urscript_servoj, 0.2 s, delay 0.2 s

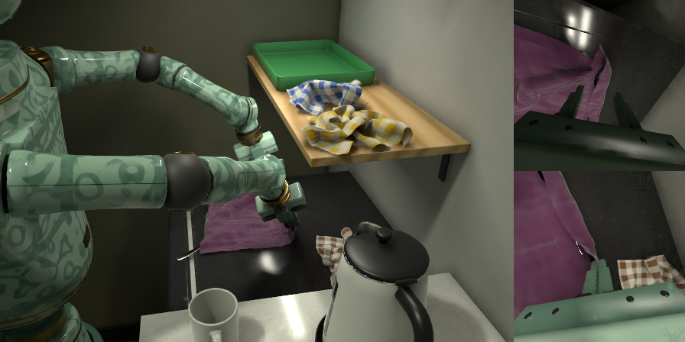R joints 84 -6 -116 48 -110 43 -26, 616 72 46, 43 28 -86, 90 -21 38, 2. L joints 86 42 -103 80 95 -60 -33, 591 258 73, 31 -12 -94, 95 -2 32, 54. Torso joints 385. Base. Camera 348 -768 679, 18 86 -48, 98 -21 -1
servoj([1.4670, -0.1081, -2.0273, 0.8340, -1.9271, 0.7441, -0.4512]) # right
rq_move(251) # right
servoj([1.4971, 0.7334, -1.7980, 1.3876, 1.6603, -1.0551, -0.5783]) # left
rq_move(131) # left
set_torso([0.385])
set_base([0.000, 0.000, 0.0000])

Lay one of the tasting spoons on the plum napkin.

servoj([1.4678, -0.1082, -2.0281, 0.8348, -1.9289, 0.7442, -0.4481]) # right
rq_move(255) # right
servoj([1.5822, 0.7746, -1.8716, 1.5540, 1.6483, -1.1229, -0.2619]) # left
rq_move(141) # left
set_base([0.000, 0.000, -0.0001])
